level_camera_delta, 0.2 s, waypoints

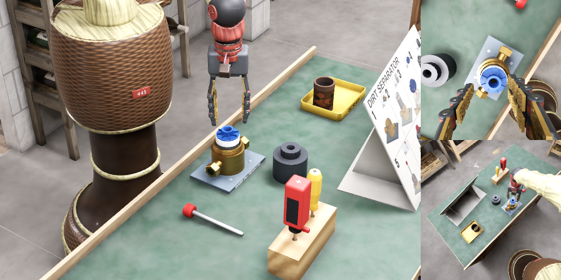R 16 933 1415, 0 100 -1, -100 0 8, 59. Camera 1102, -2 58 81, 100 3 0

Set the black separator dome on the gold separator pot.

R534488494500496500537
